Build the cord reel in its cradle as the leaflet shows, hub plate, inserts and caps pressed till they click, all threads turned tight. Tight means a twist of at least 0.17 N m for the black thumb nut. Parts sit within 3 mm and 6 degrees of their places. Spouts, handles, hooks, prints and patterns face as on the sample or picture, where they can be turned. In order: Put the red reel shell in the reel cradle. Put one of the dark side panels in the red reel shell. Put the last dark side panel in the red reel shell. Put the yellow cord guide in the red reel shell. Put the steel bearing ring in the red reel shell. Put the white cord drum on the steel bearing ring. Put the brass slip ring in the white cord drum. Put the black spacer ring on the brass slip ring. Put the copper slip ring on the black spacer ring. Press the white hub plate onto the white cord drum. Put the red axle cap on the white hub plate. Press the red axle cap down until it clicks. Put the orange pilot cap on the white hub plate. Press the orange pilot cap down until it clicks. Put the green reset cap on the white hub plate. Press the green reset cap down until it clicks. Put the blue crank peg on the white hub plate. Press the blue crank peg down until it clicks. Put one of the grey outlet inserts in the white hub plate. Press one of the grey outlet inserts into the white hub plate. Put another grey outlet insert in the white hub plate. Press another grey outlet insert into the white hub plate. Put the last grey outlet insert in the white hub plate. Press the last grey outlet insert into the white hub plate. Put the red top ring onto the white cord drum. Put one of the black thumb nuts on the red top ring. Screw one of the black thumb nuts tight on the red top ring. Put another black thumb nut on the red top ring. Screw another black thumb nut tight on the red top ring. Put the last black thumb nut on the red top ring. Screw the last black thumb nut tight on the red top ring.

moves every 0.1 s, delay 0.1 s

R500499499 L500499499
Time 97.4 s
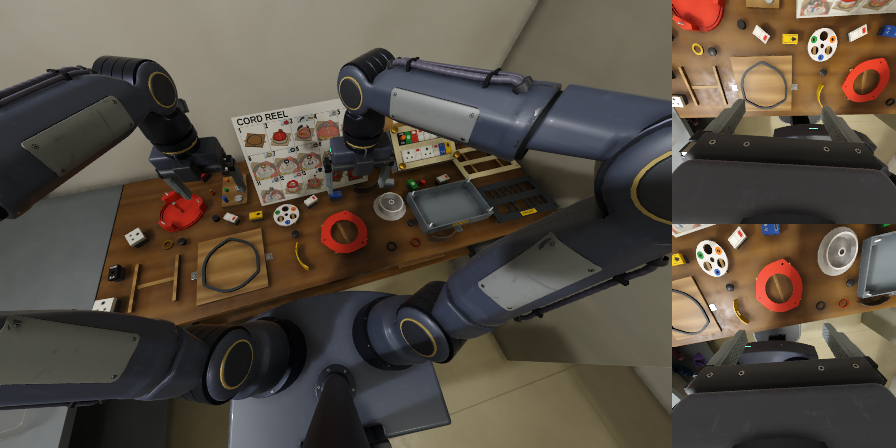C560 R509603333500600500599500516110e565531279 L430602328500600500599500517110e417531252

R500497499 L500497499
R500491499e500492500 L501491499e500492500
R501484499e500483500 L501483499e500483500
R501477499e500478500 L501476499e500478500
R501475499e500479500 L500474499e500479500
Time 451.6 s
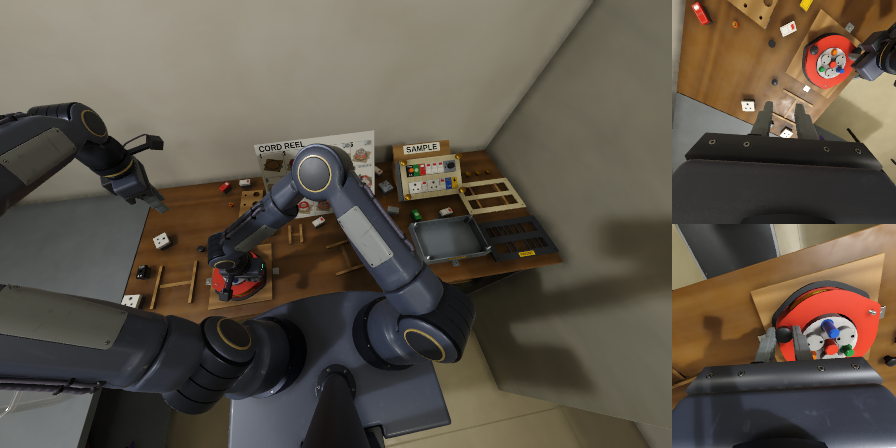C560 R432680301500600500400500510023e493574318 L385620332500600500557500418031e402540258

R501499499500552500500
R501499499500553500500
R501499499500552500500
R501499499500551500500
R502499499500552500500
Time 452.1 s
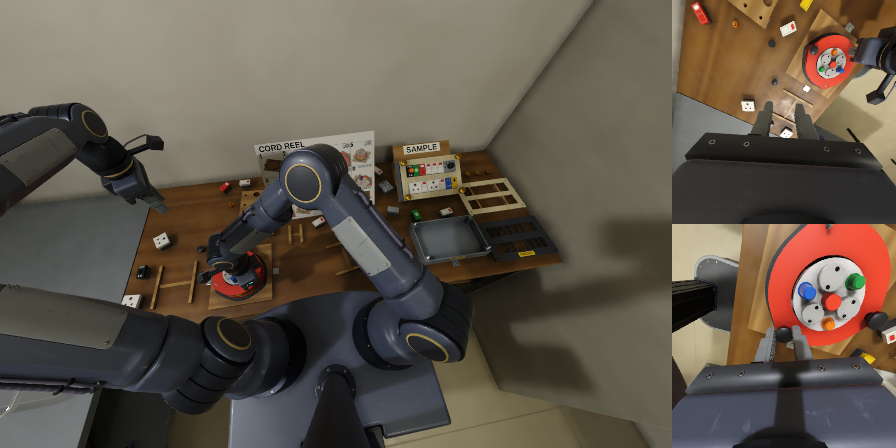C560 R432680301500600500453500588023e490569311 L385621332500600500557500418031e402540258

R502500499500552500500
R502500499500552500500
R502499499500551500500
R501499499500551500500
R501499499500553500500
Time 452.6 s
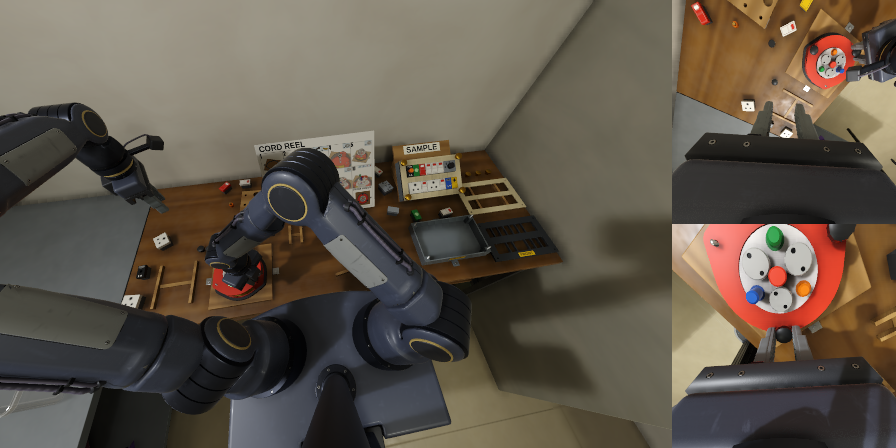C560 R432680301500600500547500588023e486564301 L385621332500600500557500418031e402540258

R501499499500552500500
R501499499500552500500e494497485
R501499499500552500500
R501499499500551500500
R501499499500551500500
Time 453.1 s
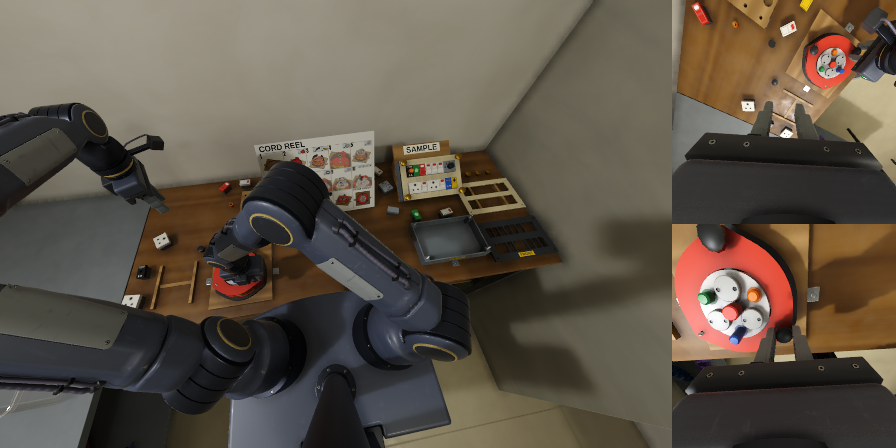C560 R432681301500600500600500508023e482562291 L385621332500600500557500418031e402540258

R501500499500552500500
R501499499500552500500
R501499499500548500500
R501499499501529500500
R501499499501510500500
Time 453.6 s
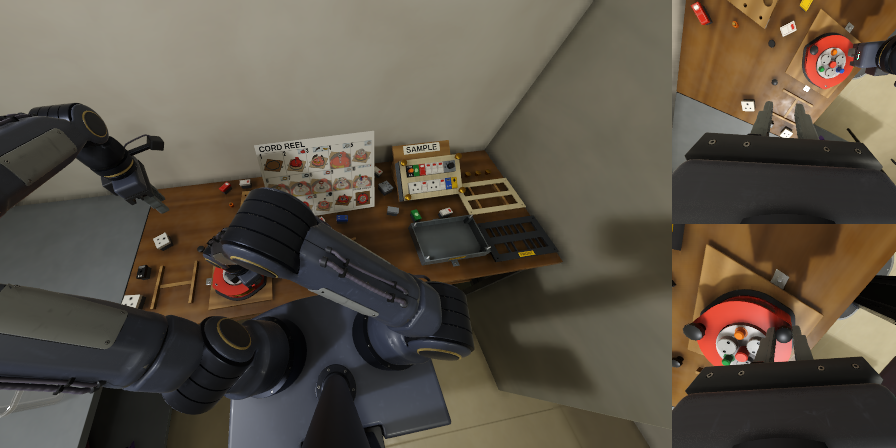C560 R432681301500600500564500423023e478562280 L385621332500600500557500418031e402540258

hold
hold
R501499499500500500510
R501499499500500500508
hold
hold
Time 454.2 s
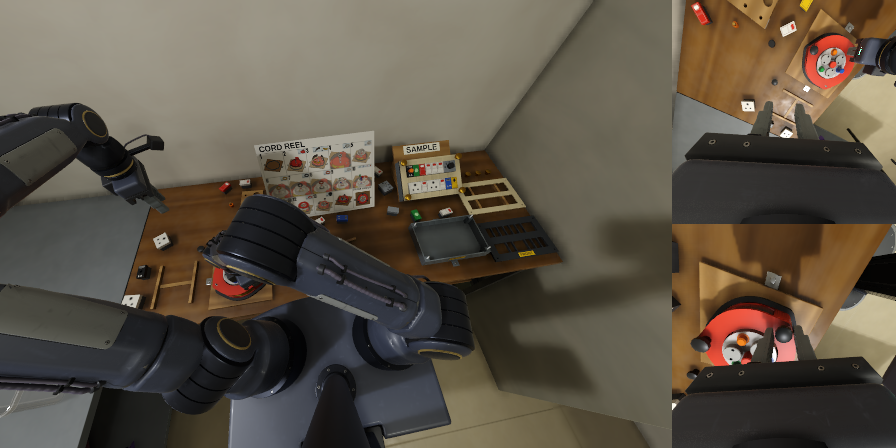C560 R432680301500600500556500417033e478562279 L385621332500600500557500418031e402540258

R501500500500488500500
R501500500500467500500
R501499500500453500500
R501499500500448501500
R501499499500447501500
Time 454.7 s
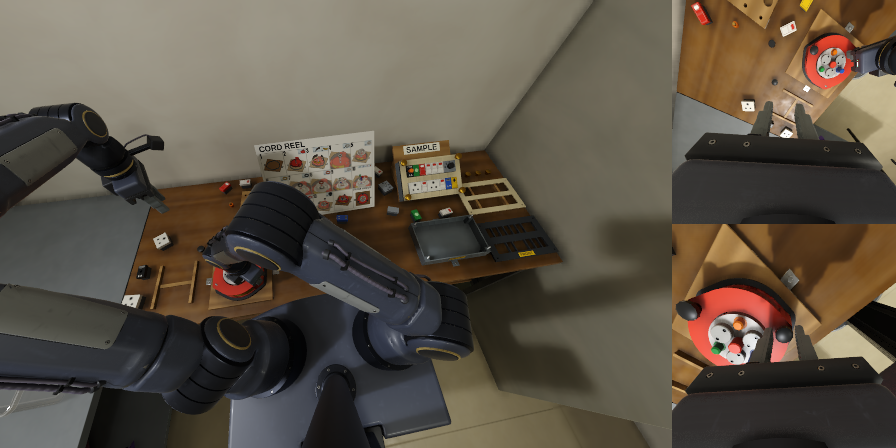C560 R432681301500600500590500456031e479562283 L385621332500600500557500418031e402540258

R502499499500448500500
R502499499500448500500
R501499499500448500500
R501500499500447500500
R501500499500449500500
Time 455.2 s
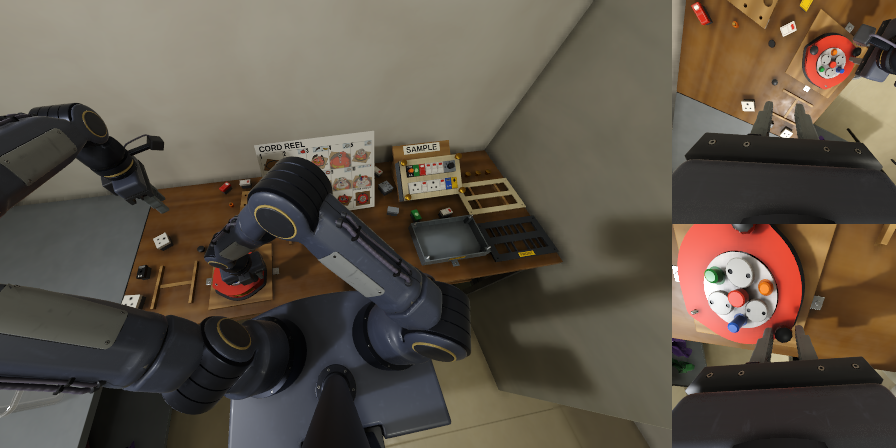C560 R432680301500600500586500551031e484562294 L385621332500600500557500418031e402540258

R501499499500448500500e508508522
R501499499500449500500
R501500500500449500500
R501500499500448500500
R501499499500448500500
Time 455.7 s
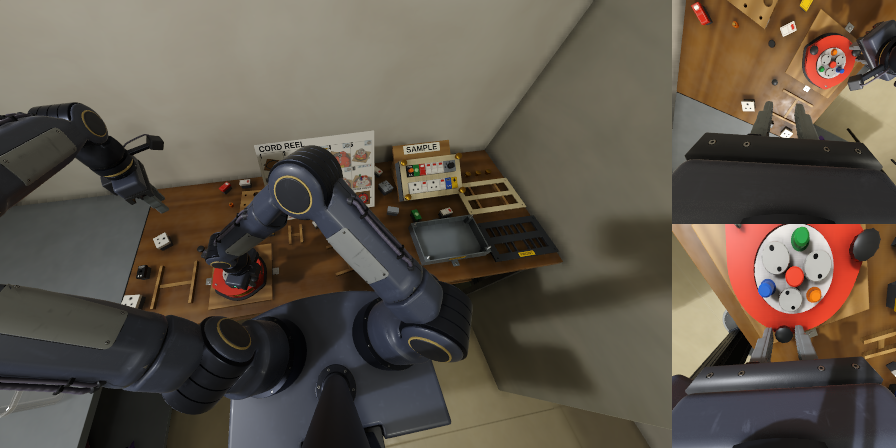C560 R432680301500600500505500600031e488566305 L385621332500600500557500418031e402540258

R501499499500448500500
R501499500500448500500
R501500500500448501500
R501500499500448501500
R502500499500448500500
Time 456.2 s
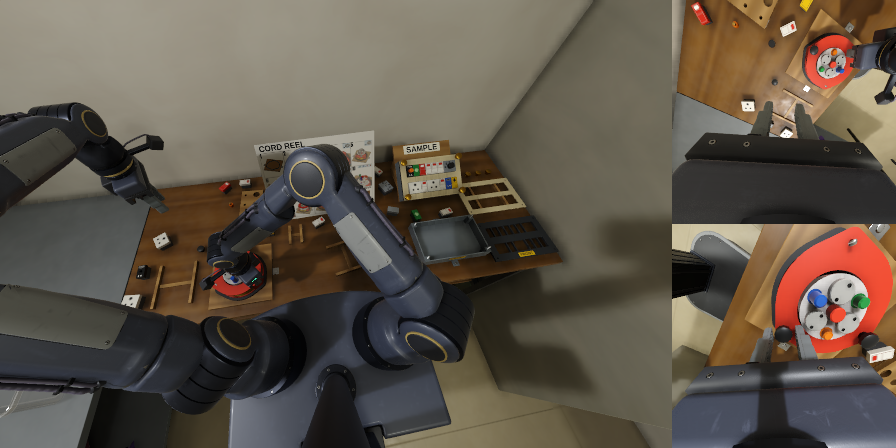C560 R432680301500600500419500559031e491571314 L385621332500600500557500418031e402540258

R501499499500448500500
R501499499500448500500
R501499499500449500500e505514513
R501499500500448500500
R501500499500447500500
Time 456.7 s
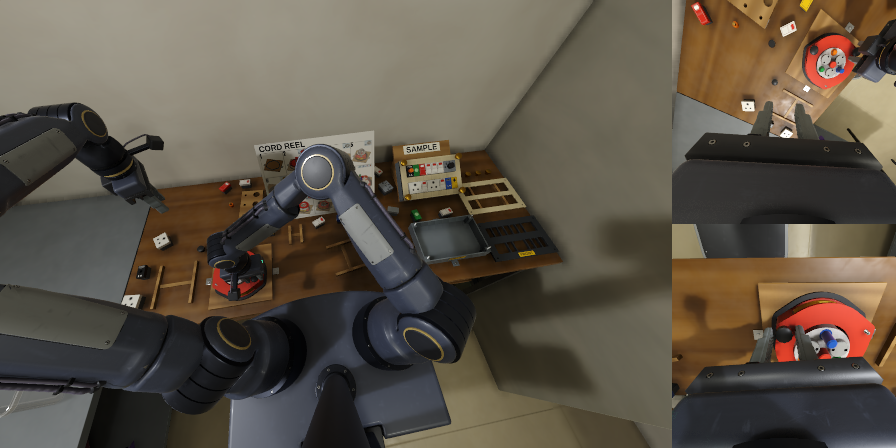C560 R432680301500600500406500466031e494578321 L385621332500600500557500418031e402540258

R501500499500447501500
R501499499500448501500
R501499499500448500500
R501500499500459500500
R501500500500481500500
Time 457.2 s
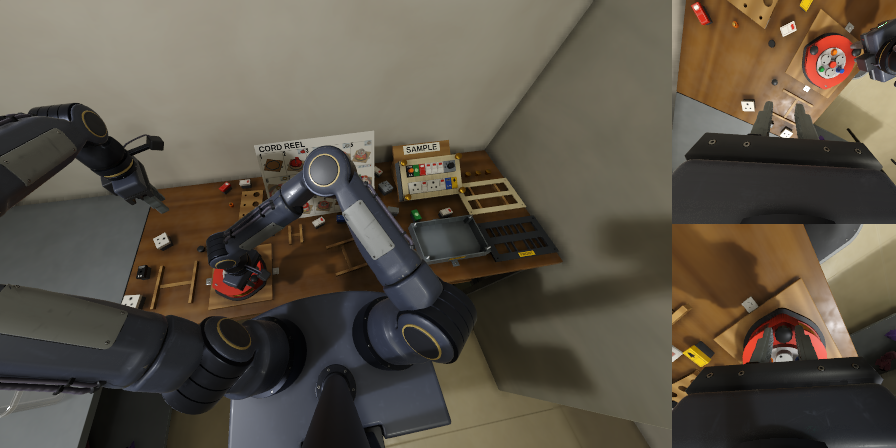C560 R432680301500600500475500403031e496584326 L385621332500600500557500418031e402540258

hold
R501499499
R501499499500501500480
hold
hold
hold
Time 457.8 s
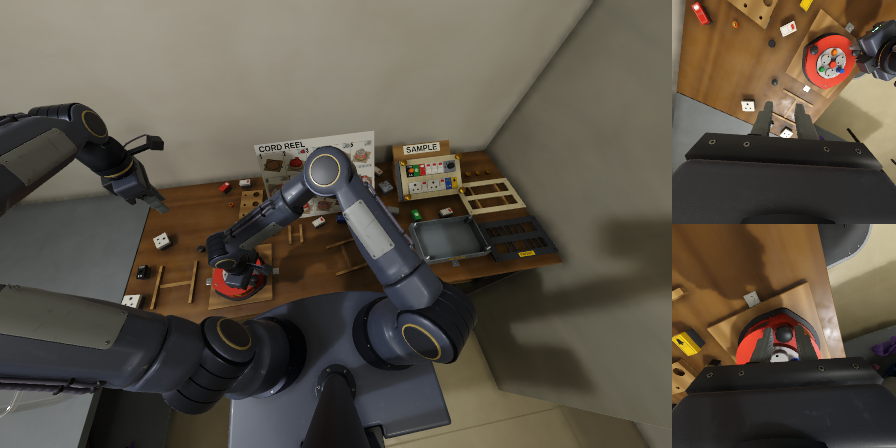C560 R432680301500600500484500401029e496585326 L385621332500600500557500418031e402540258

hold
hold
R501499499500512501500e501501501
R501499499500532500500
R501499499500547500500
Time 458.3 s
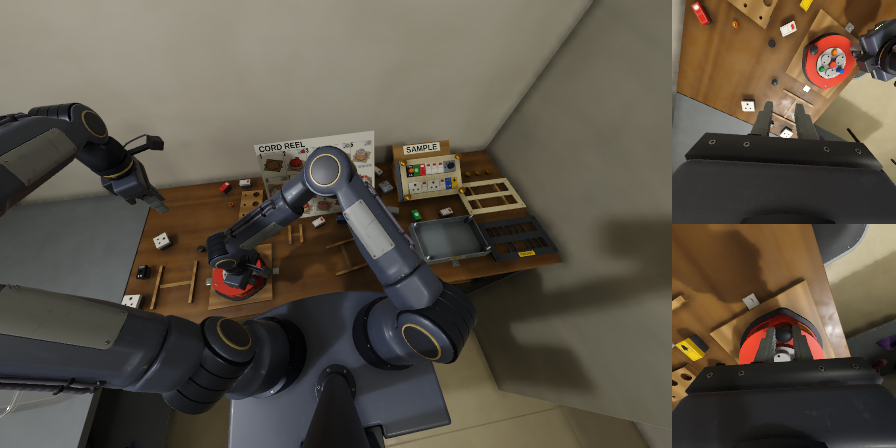C560 R432680301500600500470500405023e497585326 L385621332500600500557500418031e402540258

R501500499500551500500
R501500499500552500500
R501500499501553500500e496490492
R501500499500552500500
R501500499500552500500
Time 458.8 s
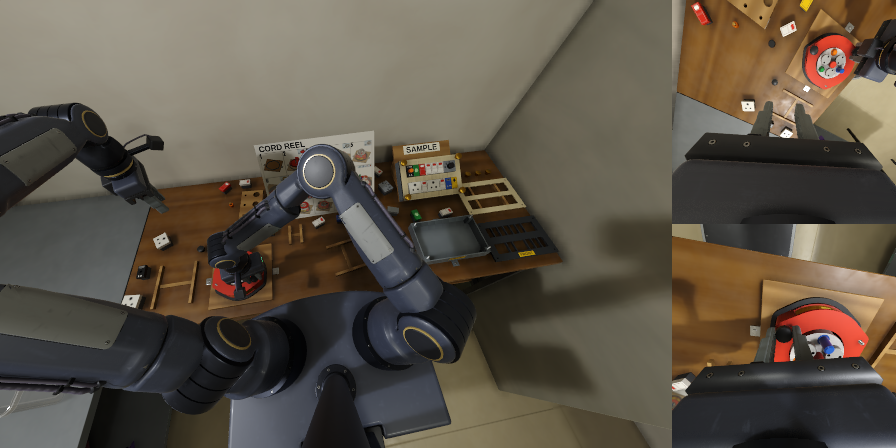C560 R432681301500600500405500470023e494579322 L385621332500600500557500418031e402540258

R501500499500553500500
R501500499500553500500
R501500499500552500500
R501500499500551500500
R501500499500552499500
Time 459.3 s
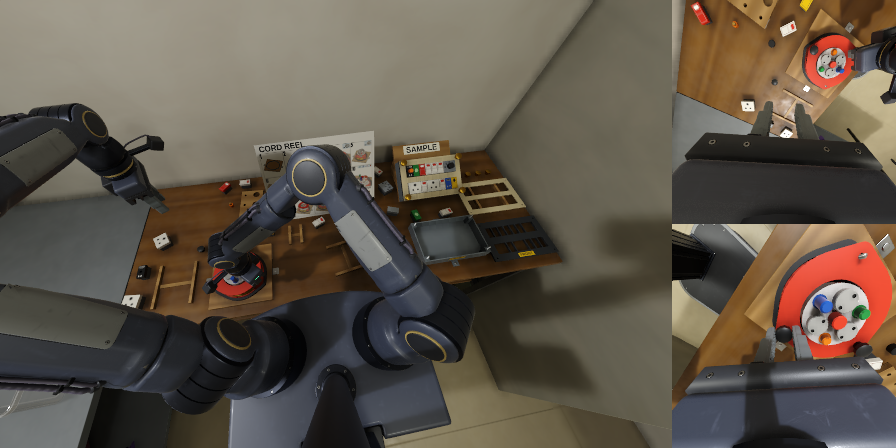C560 R432681301500600500423500563023e492573316 L385621332500600500557500418031e402540258

R501500499500552499500
R501500499500553500500
R501500499500552500500
R501500499500553500500
R501500499500553500500e494495485
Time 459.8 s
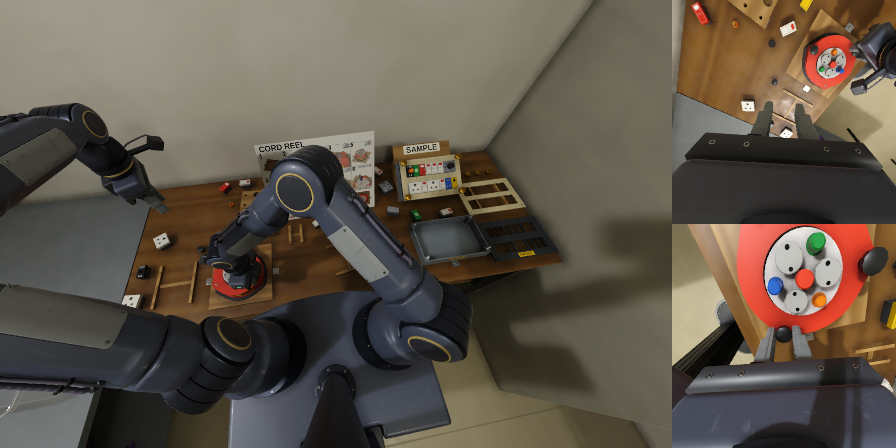C560 R432681301500600500510500599023e488567307 L385621332500600500557500418031e402540258

R501500499500551500500
R501500499500552500500
R501500499500552500500
R501500499500552500500
R501500499500552500500
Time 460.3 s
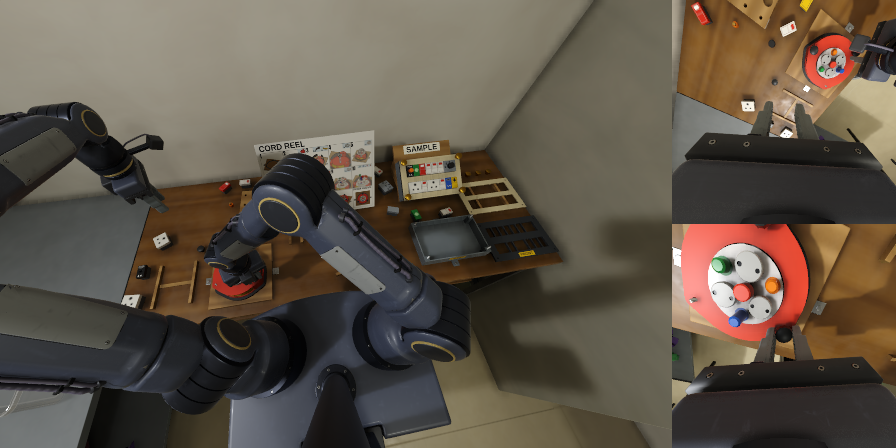C560 R432680301500600500588500547023e484563297 L385620332500600500557500418031e402540258

R501500499500552500500
R501500499500552500500
R501500499500551500500
R501500499500551500500
R501500499500552500500
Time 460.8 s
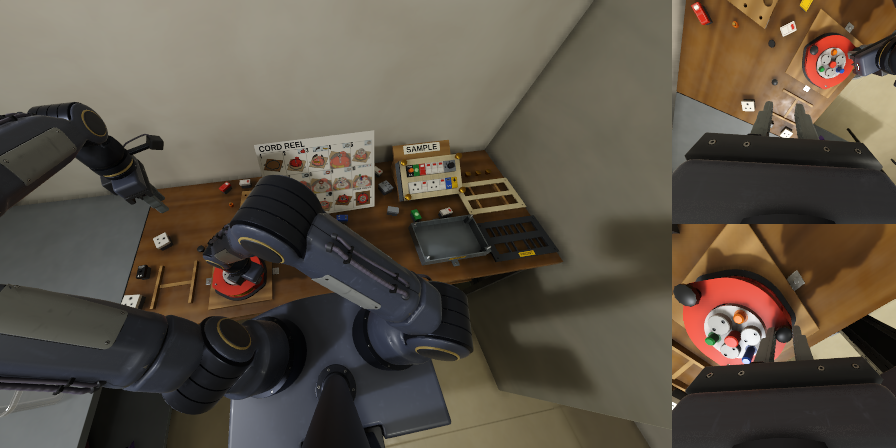C560 R432680301500600500588500452023e480561286 L385620332500600500557500418031e402540258

R501499499500540500500
R501499499500519500500
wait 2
R501499499500500500510
R501499499500500500508
hold
